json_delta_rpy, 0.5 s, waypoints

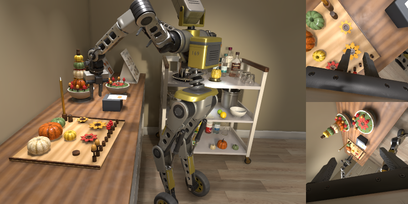R 557 -97 395, -12 75 -65, -26 -65 -71, 110. L 189 548 175, 19 -4 -98, -22 -98 0, 32. Base. Camera -742 1089 520, 66 -67 -34, -71 -71 4

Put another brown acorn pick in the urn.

{"right": {"position": {"x": 0.0, "y": 0.1, "z": 0.1}}, "left": {"position": {"x": -169.9, "y": 105.3, "z": -28.6}, "rotation": {"roll": 0.1, "pitch": 0.3, "yaw": -0.2}}, "base": {"forward": -0.3, "left": 0.0, "turn_left": 0.0}}
